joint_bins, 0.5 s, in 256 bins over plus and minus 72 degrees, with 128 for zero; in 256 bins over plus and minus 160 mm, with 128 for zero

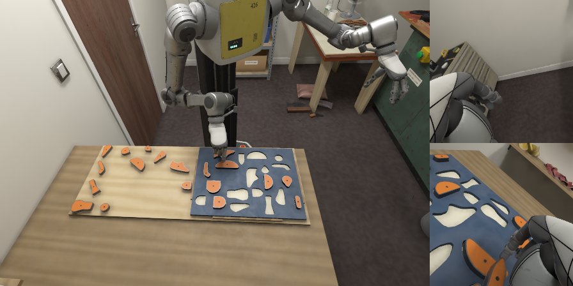R joints -21 12 -27 135 -26 -87 47, 362 -263 958, 0 0 -100, 89 -46 0, 39, tips 12 12 134, 17 86 135, 7 49 67, -11 47 60. L joints 23 54 -17 129 40 -91 46, 582 341 1162, 0 0 -100, -100 0 0, 104, tips 9 10 133, 25 -112 135, 6 -113 135, -11 -113 131. Torso joints 915. Base. Camera 892 -568 1737, -58 30 -75, 51 86 -6

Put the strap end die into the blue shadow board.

145 123 109 111 115 111 155 58 128 128 128 128 128 128 128 128 128 128 128 128 128 128 128 128 128 128 128 255 128 128 128 128 128 128 128 128 128 128 128 128 127 128 128 128
